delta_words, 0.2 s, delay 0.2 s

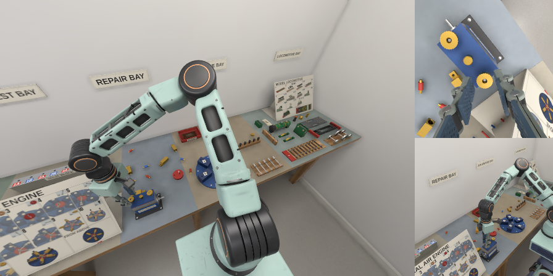R -321 573 226, 0 100 0, -2 0 -100, 33. Base. Camera 713, 0 71 70, 100 0 0

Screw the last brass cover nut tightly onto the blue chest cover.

R down 2 near 1 cw 1 close 16 B500500500
